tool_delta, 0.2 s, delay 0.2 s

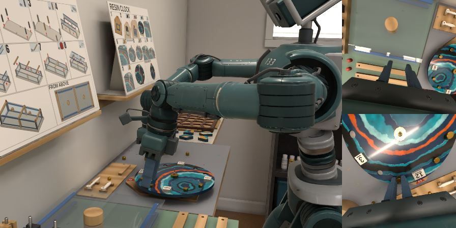R -55 424 1134, 0 100 0, -48 0 -88, 13. L -44 341 802, -20 98 5, 25 0 97, 35. Base. Camera 482, 1 22 97, 100 -2 0

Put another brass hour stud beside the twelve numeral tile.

R500500510500500500487 B500500500
